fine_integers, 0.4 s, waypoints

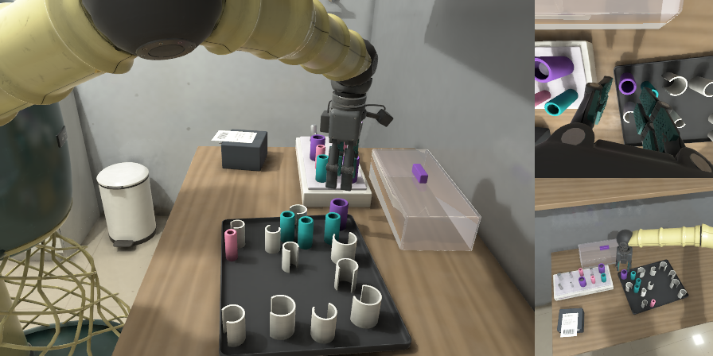R 770 -162 128, 0 1 -100, -47 -89 0, 47. Base. Camera 488 -895 526, 15 87 -47, 99 -17 0
77008,-16249,12822,-30454,7514,54,4747,0,0,0

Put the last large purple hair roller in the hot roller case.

76784,-17008,9813,-30399,7699,20,4746,-1,2,-6
